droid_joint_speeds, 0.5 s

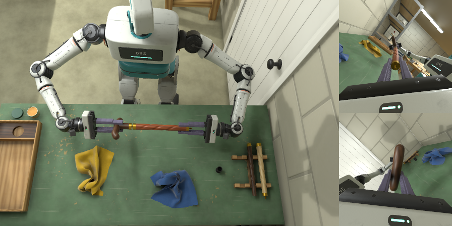R joints 62 54 -69 92 -15 58 -40, 471 -69 191, -5 100 0, 61 3 -80, 29. L joints 36 65 -39 87 -18 74 -44, 457 211 183, 5 -100 3, -67 -1 74, 26. Torso joints 290. Base. Camera 878 144 1413, -37 1 -93, -7 100 3

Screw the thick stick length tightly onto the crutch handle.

[0.15, 0.04, -0.22, 0.01, 0.15, -0.03, 1.08, 1.00, -0.26, -0.20, 0.50, 0.01, -0.32, 0.09, -1.82, 0.85, 0.000, 0.000, 0.000, 0.000]
